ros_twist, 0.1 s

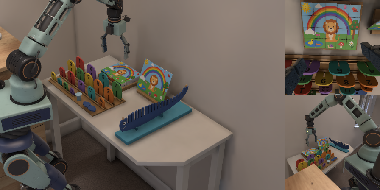R 542 256 170, 0 0 -100, 50 -87 0, 120. Base. Camera -292 -1671 1312, 38 74 -55, 89 -45 1

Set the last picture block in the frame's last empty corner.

twist: {linear: {x: -0.012, y: 0.016, z: 0.000}, angular: {x: -0.01, y: -0.02, z: -0.29}}
gripper: {position: 0.120}
cmd_vel: {linear: {x: 0.000, y: 0.000}, angular: {z: 0.00}}
